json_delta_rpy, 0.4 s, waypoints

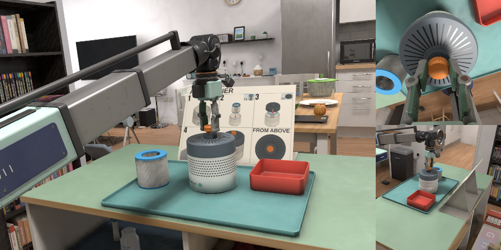R 844 -116 189, 0 0 -100, -37 -93 0, 32. Camera -44 -493 405, 87 44 -21, 43 -90 -8

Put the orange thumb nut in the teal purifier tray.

{"arm": {"position": {"x": -15.9, "y": 2.9, "z": 41.9}, "rotation": {"roll": 0.0, "pitch": 0.0, "yaw": -17.0}, "grip": 0.00}}
